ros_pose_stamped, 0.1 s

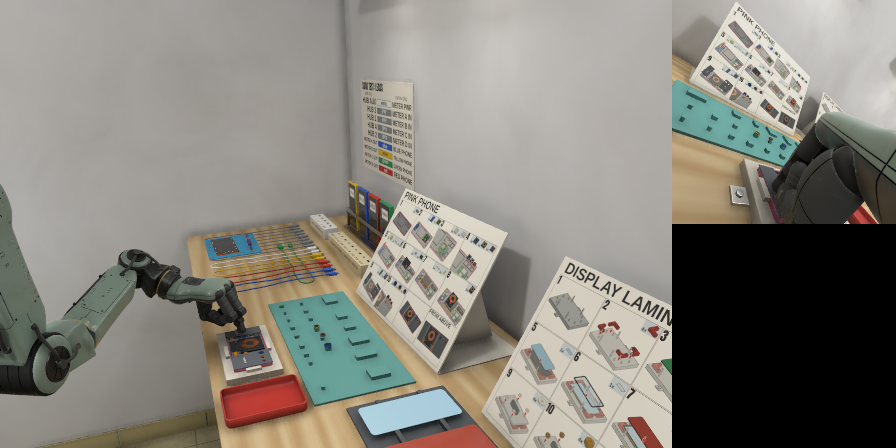R 356 375 34, 48 -9 -88, 85 -19 48, 0, tips 27 53 97, 23 60 150, 8 52 90, -13 49 80. Camera 619 -724 603, -3 96 -29, 100 1 -5
pose: {position: {x: 0.3559, y: 0.3746, z: 0.0341}, orientation: {x: 0.753, y: 0.608, z: 0.163, w: 0.189}}
gripper: {position: 0.0000}
thumb: {thumb_x: 0.0271, thumb_y: 0.0528, thumb_z: 0.0966}
index: {index_x: 0.0229, index_y: 0.0600, index_z: 0.1497}
middle: {middle_x: 0.0082, middle_y: 0.0522, middle_z: 0.0901}
ring: {ring_x: -0.0131, ring_y: 0.0487, ring_z: 0.0802}

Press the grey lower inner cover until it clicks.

pose: {position: {x: 0.3592, y: 0.3734, z: 0.0171}, orientation: {x: 0.753, y: 0.612, z: 0.153, w: 0.188}}
thumb: {thumb_x: 0.0276, thumb_y: 0.0529, thumb_z: 0.0968}
index: {index_x: 0.0235, index_y: 0.0572, index_z: 0.1492}
middle: {middle_x: 0.0083, middle_y: 0.0522, middle_z: 0.0900}
ring: {ring_x: -0.0131, ring_y: 0.0487, ring_z: 0.0800}
